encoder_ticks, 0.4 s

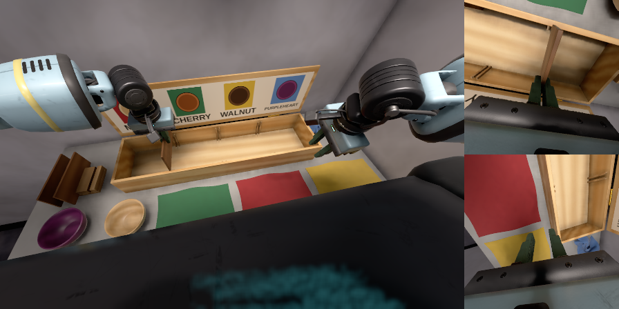R joints 121 75 -98 139 -96 85 -25, 358 -303 201, 20 0 -98, 98 0 20, 30. L joints 118 31 -107 98 88 -74 67, 523 139 150, 14 0 -99, 0 100 0, 5. Torso joints 464. Base. Head -12 55. Camera 146 -14 551, 56 -11 -82, -20 -98 0
3425,2902,930,3635,956,3014,1760,30,3391,2400,834,3162,3054,1208,2812,5,464,0,0,2048,1917,2679

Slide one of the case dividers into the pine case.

3425,2902,930,3635,956,3015,1761,30,3389,2399,836,3155,3052,1211,2806,0,464,0,0,2048,1917,2678
